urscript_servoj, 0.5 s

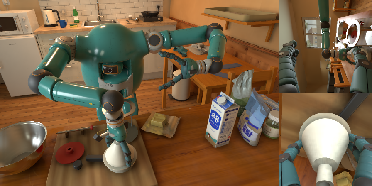R joints 105 37 -73 76 85 -87 -145, 574 -43 61, 0 1 -100, -90 -43 0, 106, tips 0 -64 146, 12 60 147, -12 60 147. L joints 59 102 -44 116 15 56 70, 418 174 307, 1 -100 0, 2 0 -100, 126, tips 0 75 145, 12 -74 147, -12 -74 147. Torso joints 387. Base. Camera 1076 -58 609, -85 17 -50, 21 98 -3
servoj([1.8288, 0.6492, -1.2684, 1.3181, 1.4793, -1.5152, -2.5236]) # right
rq_move(40) # right
set_thumb([0.000, -0.064, 0.146]) # right
set_index([0.012, 0.060, 0.147]) # right
set_middle([-0.012, 0.060, 0.147]) # right
servoj([1.0281, 1.7737, -0.7654, 2.0209, 0.2667, 0.9860, 1.2194]) # left
rq_move(0) # left
set_thumb([0.000, 0.075, 0.145]) # left
set_index([0.012, -0.074, 0.147]) # left
set_middle([-0.012, -0.074, 0.147]) # left
set_torso([0.387])
set_base([0.000, 0.000, 0.0000])

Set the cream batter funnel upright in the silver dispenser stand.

servoj([1.8375, 0.6545, -1.2634, 1.3237, 1.4862, -1.5249, -2.5208]) # right
rq_move(78) # right
set_thumb([0.000, -0.047, 0.147]) # right
set_index([0.012, 0.046, 0.148]) # right
set_middle([-0.012, 0.047, 0.148]) # right
